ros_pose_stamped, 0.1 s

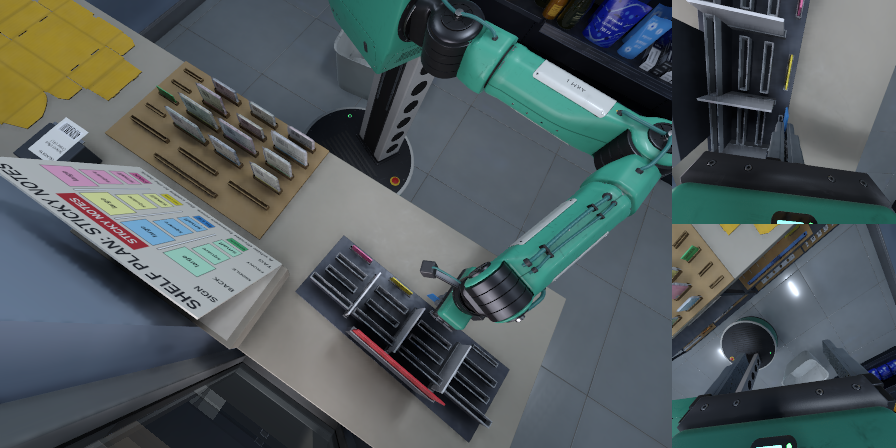R 377 -439 340, 0 0 -100, 0 -100 0, 110. L 321 688 120, 0 -1 -100, -94 -33 0, 2. Base. Camera 591 595 795, -23 -24 -94, -86 51 8
right_pose: {position: {x: 0.3774, y: -0.4392, z: 0.3400}, orientation: {x: -1.000, y: 0.000, z: 0.001, w: 0.002}}
right_gripper: {position: 0.1100}
left_pose: {position: {x: 0.3212, y: 0.6876, z: 0.1198}, orientation: {x: 0.816, y: -0.578, z: 0.004, w: 0.003}}
left_gripper: {position: 0.0018}
base: {forward: 0.0000, left: 0.0000, turn_left: 0.000}

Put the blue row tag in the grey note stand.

right_pose: {position: {x: 0.3774, y: -0.4394, z: 0.3399}, orientation: {x: -1.000, y: -0.001, z: 0.001, w: 0.003}}
left_pose: {position: {x: 0.3127, y: 0.7232, z: 0.1038}, orientation: {x: 0.816, y: -0.578, z: 0.000, w: 0.000}}
left_gripper: {position: 0.0000}
base: {forward: 0.0000, left: -0.0001, turn_left: 0.000}
